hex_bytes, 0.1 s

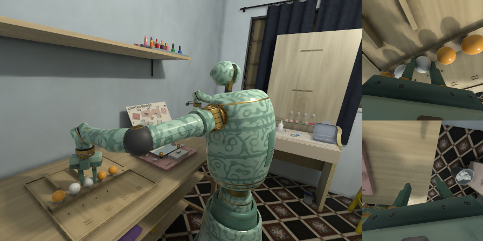R 138 356 1332, 0 100 1, 25 -1 97, 62. L -367 447 619, 1 100 -1, 95 0 31, 36. Base. Camera 500, 1 26 97, 100 -5 0

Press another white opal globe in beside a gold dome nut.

80080080080080080070B80980A7C1800800800C3D800800800
